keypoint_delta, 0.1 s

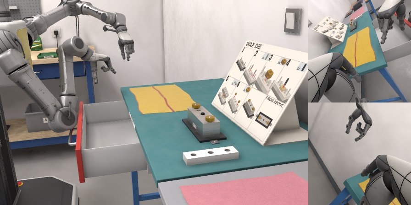R -260 345 1540, 20 97 16, 73 -25 63, 72, tips 9 -10 133, 16 108 135, 7 47 81, -11 43 72. L -172 294 1765, 0 100 0, -51 0 86, 24, tips 14 -23 134, 16 -79 136, 7 -47 80, -11 -44 71. Base. Camera 1278, -1 31 95, 100 4 0

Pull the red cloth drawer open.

R524499498505497503486506493t501509501i500496500m500500500r500500500 L505503482499500503502500494t500501500i500500500m500500500r500500500 B500500500
